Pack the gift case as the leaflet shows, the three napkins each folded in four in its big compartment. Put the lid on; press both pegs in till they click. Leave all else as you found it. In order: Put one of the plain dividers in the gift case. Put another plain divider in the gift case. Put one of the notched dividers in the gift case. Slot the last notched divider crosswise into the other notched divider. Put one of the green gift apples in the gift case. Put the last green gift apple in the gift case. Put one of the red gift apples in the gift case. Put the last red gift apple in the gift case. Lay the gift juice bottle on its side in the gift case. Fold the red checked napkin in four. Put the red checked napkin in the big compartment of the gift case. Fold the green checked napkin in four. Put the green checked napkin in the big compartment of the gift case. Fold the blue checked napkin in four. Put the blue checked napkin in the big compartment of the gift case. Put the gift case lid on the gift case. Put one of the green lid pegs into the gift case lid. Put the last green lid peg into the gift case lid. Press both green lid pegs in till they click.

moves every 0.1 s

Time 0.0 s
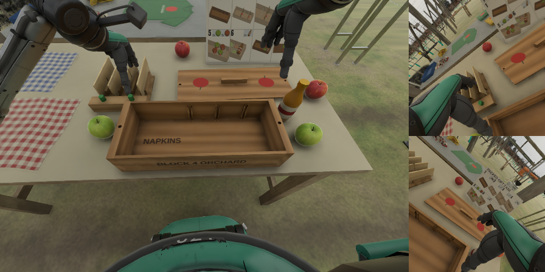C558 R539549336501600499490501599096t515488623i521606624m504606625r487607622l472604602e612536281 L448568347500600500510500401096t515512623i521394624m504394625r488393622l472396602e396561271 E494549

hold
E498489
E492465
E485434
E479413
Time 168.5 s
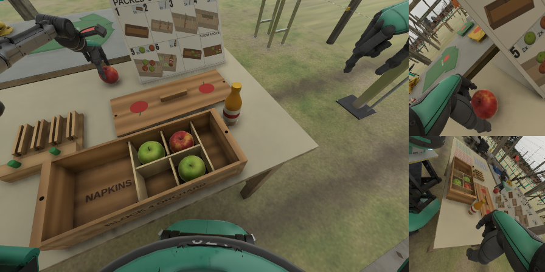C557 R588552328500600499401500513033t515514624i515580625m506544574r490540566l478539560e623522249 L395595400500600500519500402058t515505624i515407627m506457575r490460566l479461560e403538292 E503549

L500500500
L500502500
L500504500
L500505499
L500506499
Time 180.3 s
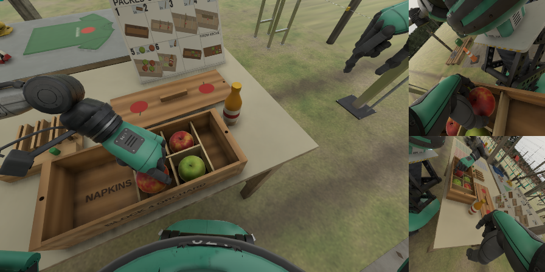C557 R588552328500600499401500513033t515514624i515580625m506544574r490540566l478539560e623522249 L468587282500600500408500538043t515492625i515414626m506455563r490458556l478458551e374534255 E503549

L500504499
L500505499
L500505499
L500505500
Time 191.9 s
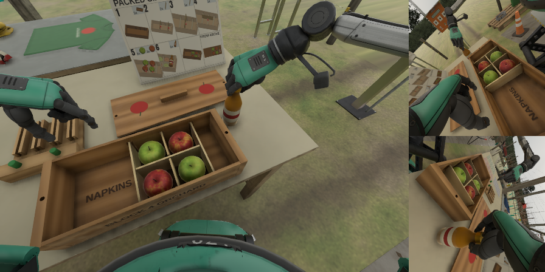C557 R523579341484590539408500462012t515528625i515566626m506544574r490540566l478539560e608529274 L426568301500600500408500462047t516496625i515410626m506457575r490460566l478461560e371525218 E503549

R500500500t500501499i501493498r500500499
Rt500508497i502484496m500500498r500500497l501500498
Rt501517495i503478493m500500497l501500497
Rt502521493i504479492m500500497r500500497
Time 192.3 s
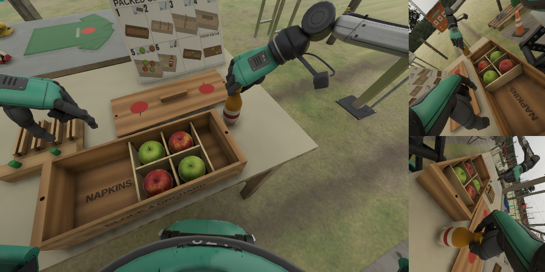C557 R523579341484590539408500462011t515528624i515563625m506544572r490540564l479539558e608529274 L426568301500600500408500462047t516496625i515410626m506457575r490460566l478461560e371525218 E503549

Rt502522493i504479492m500500497r500500497l501500497
Rm500500497r500500497
Rm500500497r500500497l500500498
Rm500500497r500500497l500500498
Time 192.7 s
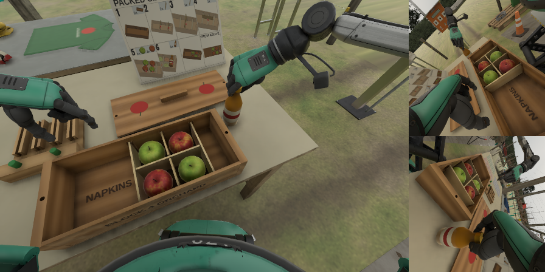C557 R523579341484590539408500462010t515528624i517563625m506544568r490540561l479539555e608529274 L426568301500600500408500462047t516496625i515410626m506457575r490460566l478461560e371525218 E503549

hold
Rm500500497r500501498l500501498
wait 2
R500498500t502521493m500501498r500501498l500501498
R500496500
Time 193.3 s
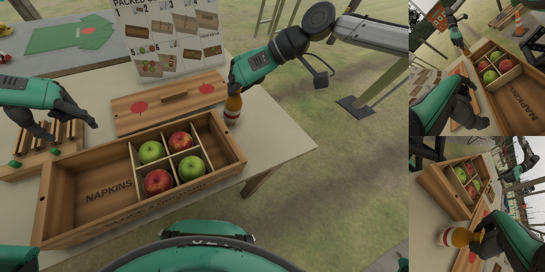C557 R523579341484591539408500462010t515528624i517563625m507544564r490541557l478541552e608529274 L426568301500600500408500462047t516496625i515410626m506457575r490460566l478461560e371525218 E503549

R500493500
R500490500t502522493r499502499
R500489499
R500489499
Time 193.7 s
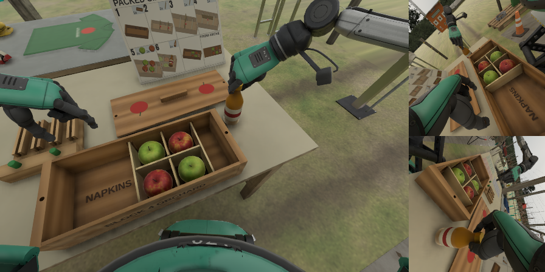C557 R523576341484591539408500462011t516528624i517563625m507545563r490543556l478541551e608528274 L426568301500600500408500462047t516496625i515410626m506457575r490460566l478461560e371525218 E503549

R500490499
R500492500
hold
hold
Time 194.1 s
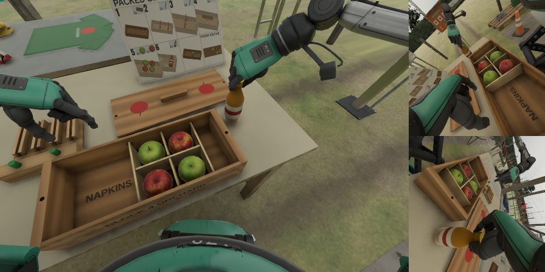C557 R523574341484590539408500462011t516528624i517563625m507545563r490543556l478541551e608527274 L426568301500600500408500462047t516496625i515410626m506457575r490460566l478461560e371525218 E503549

hold
R500496499
R500492499t503522493l500501500
R500485499
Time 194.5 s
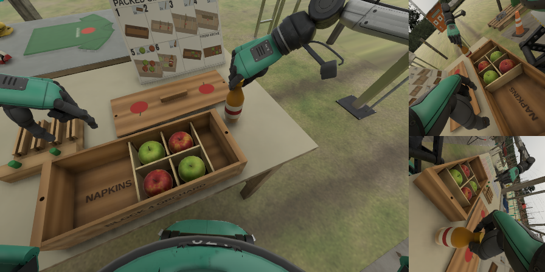C557 R523573341484591539408500462011t516528624i517563625m507545563r490543556l478542551e608527274 L426568301500600500408500462047t516496625i515410626m506457575r490460566l478461560e371525218 E503549

R500480499e500492500
R500475499e499487500
R500472498
R499468498
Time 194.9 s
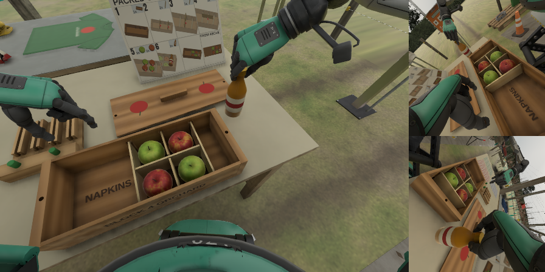C557 R523563341484590540408500462011t517528624i517563625m507545563r490543556l478542551e608523274 L426567301500600500408500462047t516496625i515410626m506457575r490460566l478461560e371525217 E503549

R498471497
R496473496
R495476493
R493480489499500500500
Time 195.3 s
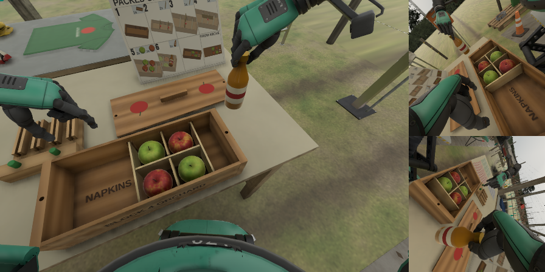C557 R521553339484590540408500462011t517528624i517563625m507545563r490543556l478542551e607520274 L426567301500600500408500462047t516496625i515410626m506457575r490460566l478461560e371525218 E503549

R491485485498500499500
R489489482496500498500
R489492481494500498500e497490501
R489496479492500497500
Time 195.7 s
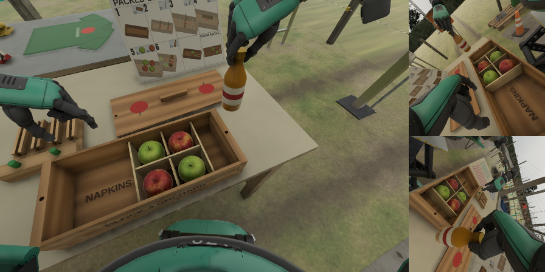C557 R518549333486593535408500462011t517528624i517563625m507545563r490543556l478542551e607517275 L426567301500600500408500462047t516496625i515410626m506457575r490460566l478461560e371525218 E503549

R489497479492500497500
R489498478492500496500
R489498478491500497500
R489498479491500497500
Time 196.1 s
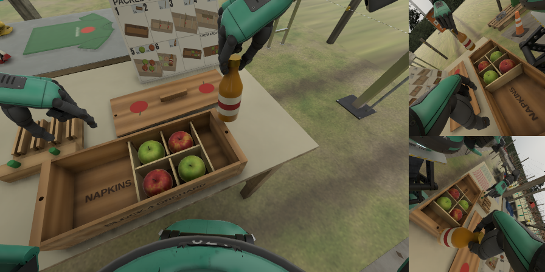C557 R513549324490597524408500462011t517528624i517563625m507545563r490543556l478542551e604514276 L426567301500600500408500462047t516496625i515410626m506457575r490460566l478461560e371525217 E503549

R488498479491500497500
R489498479491500496500e492492504
R489499478491500496500
R489498479491500496500
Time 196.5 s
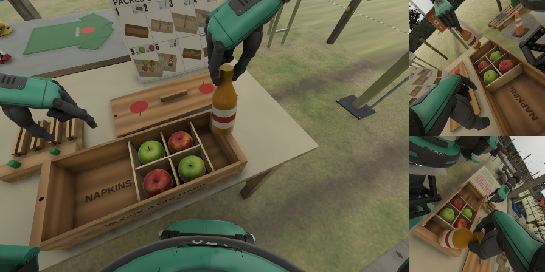C557 R509548315495599512408500462011t517528624i517563625m507545563r490543556l478542551e602512278 L426567301500600500408500462047t516496625i515410626m506457575r490460566l478461560e371525217 E503549

R490500479491500497500
R491500483493500497500
R493503487494500498500
R495504491496500498500
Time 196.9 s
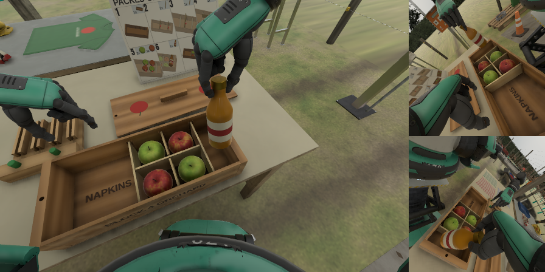C557 R505549308499600502408500462010t517528624i517563625m507545563r490543556l478542551e599511280 L426567301500600500408500462047t516496625i515410626m506457575r490460566l478461560e371525218 E503549

R497505494
R499503498499500500500
R500502499
hold
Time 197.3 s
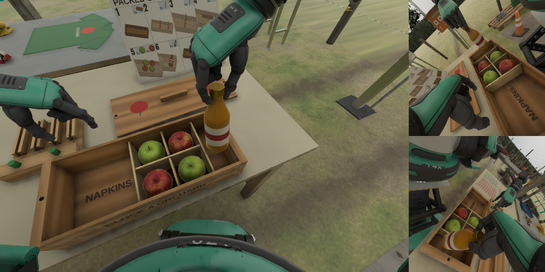C557 R505551307500600500408500462011t517528624i517563625m507545563r490543556l478542551e599512281 L426567301500600500408500462047t516496625i515410626m506457575r490460566l478461560e371525218 E503549

hold
hold
R501499498
R502500496
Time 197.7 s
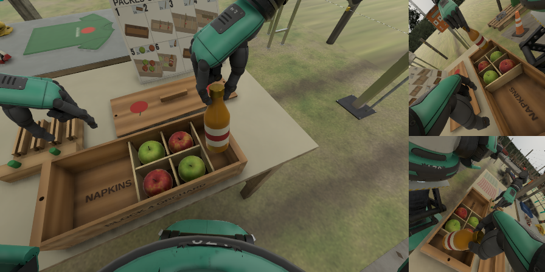C557 R505552306500600500408500462011t517528624i517563625m507545563r490543556l478542551e599512281 L426567301500600500408500462047t516496625i515410626m506457575r490460566l478461560e371525218 E503549

R504502494
R505502491500500499500e505497494
R505503490
R504502490
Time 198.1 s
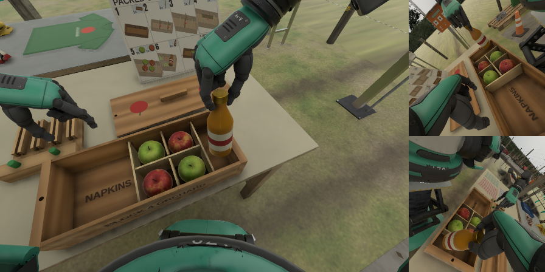C557 R506553303500600500408500462010t517528624i517563625m507545563r490543556l478542551e601512279 L426567301500600500408500462047t516496625i515410626m506457575r490460566l478461560e371525217 E503549

R503502492
R503501494
hold
Ri502480493
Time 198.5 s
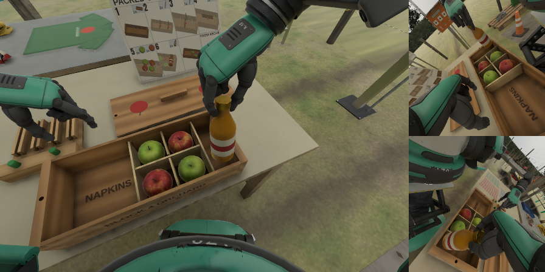C557 R508554301500600500408500462010t517528624i517563625m507545563r490543556l478542551e603513277 L426567301500600500408500462047t516496625i515410626m506457575r490460566l478461560e371525218 E503549

hold
hold
hold
R500499499
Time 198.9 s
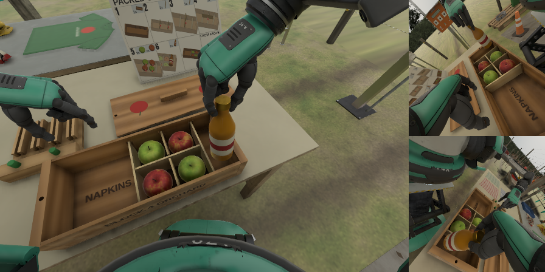C557 R508554301500600500408500462010t517529624i515563626m507545563r490543556l478542551e603513277 L426567301500600500408500462047t516496625i515410626m506457575r490460566l478461560e371525217 E503549

R500501499
R500503500
R500504500
R500504500
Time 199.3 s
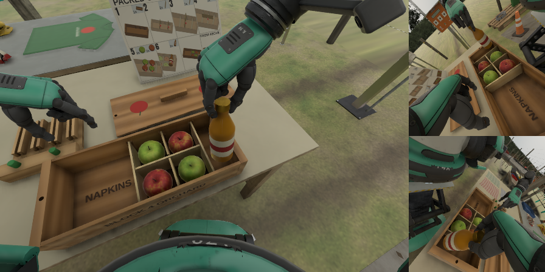C557 R507555301500600500408500462010t517529624i515563626m507545563r490543556l478542551e603513277 L426567301500600500408500462047t516496625i515410626m506457575r490460566l478461560e371525218 E503549

R500505499
R500505499
R500504500
R500504500t501520493i504478492
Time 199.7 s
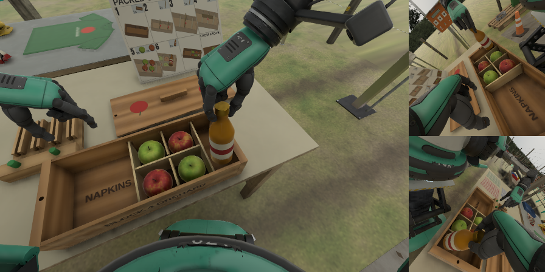C557 R507558301500600500408500462010t517529624i515563626m507545563r490543556l478542551e603514278 L426567301500600500408500462047t516496625i515410626m506457575r490460566l478461560e371525217 E503549

R500504500
R500505500
R500504500
R500505499
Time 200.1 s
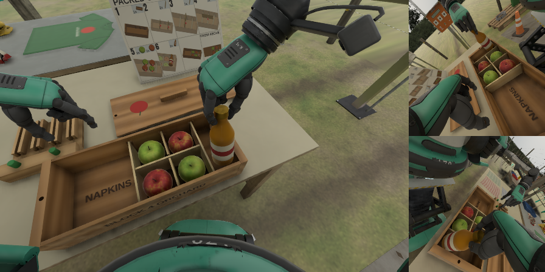C557 R507560301500600500408500462010t516529624i518563626m507545563r490543556l478542551e603515278 L426567301500600500408500462047t516496625i515410626m506457575r490460566l478461560e371525217 E503549

R500504499
R500504499
R500504500e501498499
R500505500
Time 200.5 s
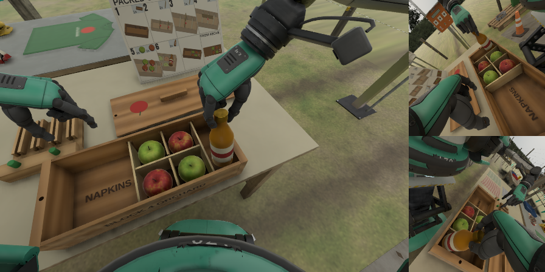C557 R507563301500600500408500462010t516529624i518563626m507545563r490543556l478542551e603516278 L426567301500600500408500462047t516496625i515410626m506457575r490460566l478461560e371525217 E503549

R500505500501500500500
R500505499
R501504500
R500504500
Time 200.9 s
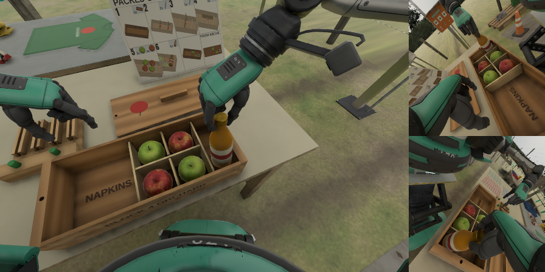C557 R508566301500600501408501462010t516529624i518563626m507545563r490543556l478542551e603517278 L426567301500600500408500462047t516496625i515410626m506457575r490460566l478461560e371525218 E503549

R500504500
R500505499
R500505500
R500505500t503520493
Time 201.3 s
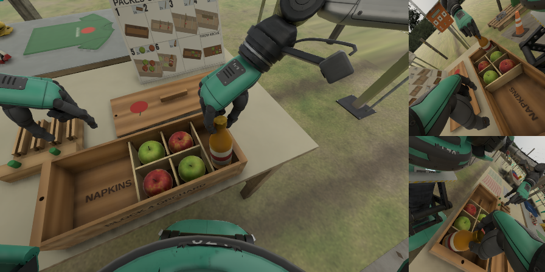C557 R507568301500600501408500462010t516529624i518563626m507545563r490543556l478542551e604518278 L426567301500600500408500462047t516496625i515410626m506457575r490460566l478461560e371525218 E503549

R500504500
R500504499
R500504499
R500504500
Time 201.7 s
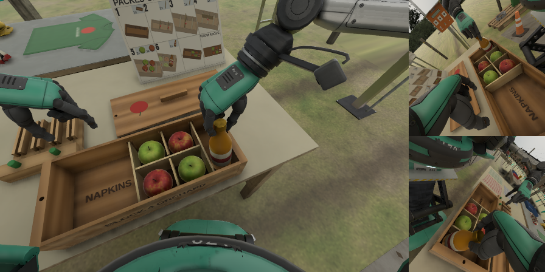C557 R507570301500600501408501462010t517529624i518563626m507545563r490543556l478542551e604519278 L426567301500600500408500462047t516496625i515410626m506457575r490460566l478461560e371525218 E503549

R500504500
R500505500
R500505499
R500505500
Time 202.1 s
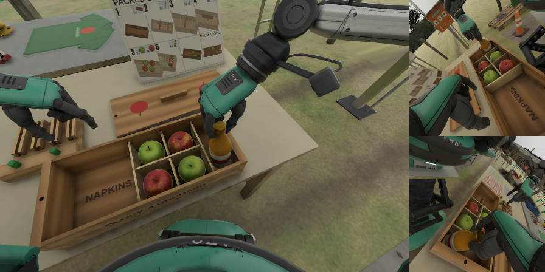C557 R507573301500600501408501462010t517529624i518563626m507545563r490543556l478542551e604520278 L426567301500600500408500462047t516496625i515410626m506457575r490460566l478461560e371525218 E503549

R500504500
R500504500
R500504499
R501505499
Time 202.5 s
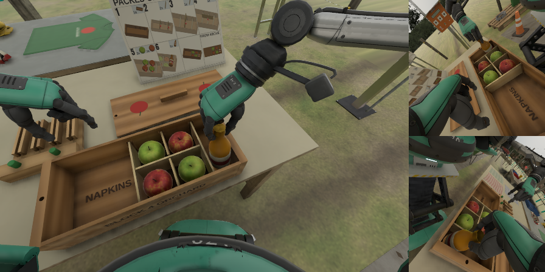C557 R507575301500600501408500462010t517529624i518563626m507545563r490543556l478542551e604521279 L426567301500600500408500462047t516496625i515410626m506457575r490460566l478461560e371525218 E503549

R501505499e501498499
R500498500
hold
Rt504520494i501478492
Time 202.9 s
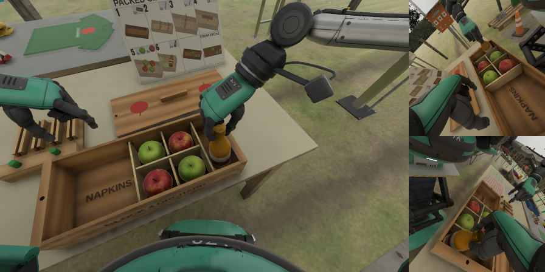C557 R507575301500600501408501462010t517529624i518563626m507545563r490543556l478542551e603520279 L426568301500600500408500462047t516496625i515410626m506457575r490460566l478461560e371525218 E503549

hold
hold
Rt501521493i504479492
R500499501
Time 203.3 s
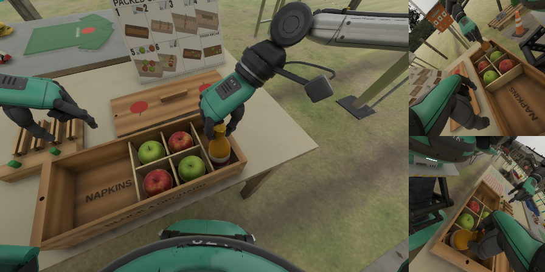C557 R507575301500600501408501462010t520529624i515563626m507545563r490543556l478542551e603520279 L426568301500600500408500462047t516496625i515410626m506457575r490460566l478461560e371525218 E503549

R499499504t499520493
R497499506499501501500
R496500508
R496500509
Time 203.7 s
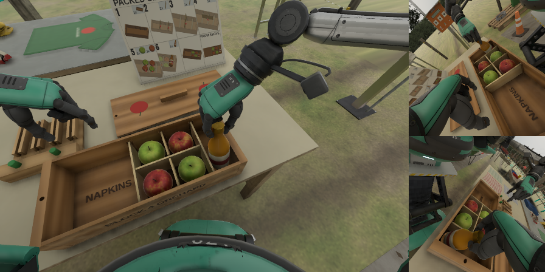C557 R507575303499600500407499463010t519529624i516563626m507545563r490543556l478542551e602521280 L426568301500600500408500462047t516496625i515410626m506457575r490460566l478461560e371525218 E503549

R496501510
R495501510
R495501510
R496502510
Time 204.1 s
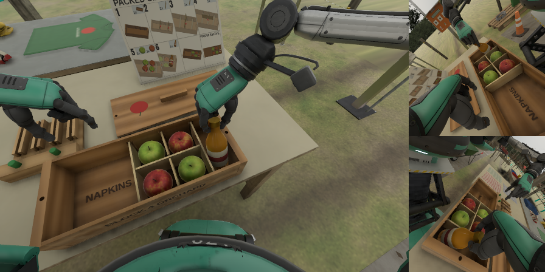C557 R505576307500600500407499463010t519529624i516563626m507545563r490543556l478542551e600521282 L426568301500600500408500462047t516496625i515410626m506457575r490460566l478461560e371525218 E503549

R496502510t499520493
R496502509
R496503509
R496503509
